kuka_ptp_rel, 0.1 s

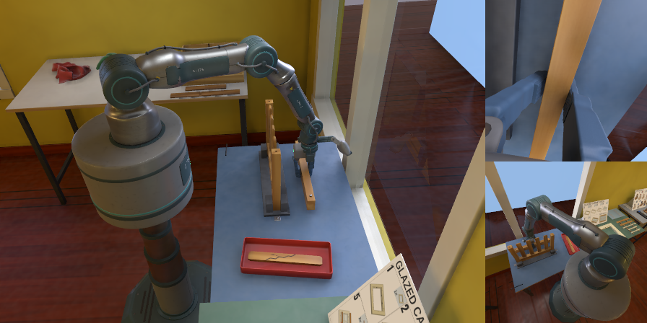R joints -20 86 66 0 26 111, 615 217 31, 2 0 -100, 100 0 2, 29. Torso joints 405. Camera 382 -1001 1119, -2 77 -64, 100 -2 -6

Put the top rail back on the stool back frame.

PTP_REL {A1 -0.05, A2 -3.55, A3 3.76, A4 0.33, A5 -0.06, A6 -0.24}
GRIP(0.0)
